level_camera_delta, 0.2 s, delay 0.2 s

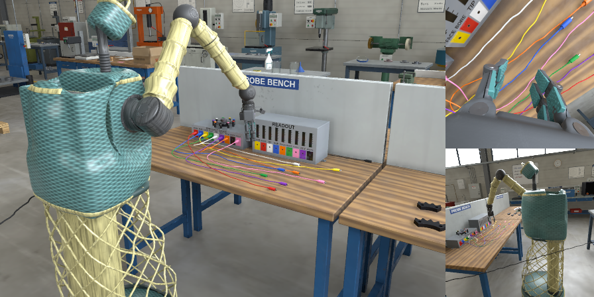R 135 624 2042, 8 100 -2, -10 -1 -99, 56. Base. Camera 774, -1 32 95, 100 2 0

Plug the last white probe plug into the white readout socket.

R499500501500500500500 B506500449
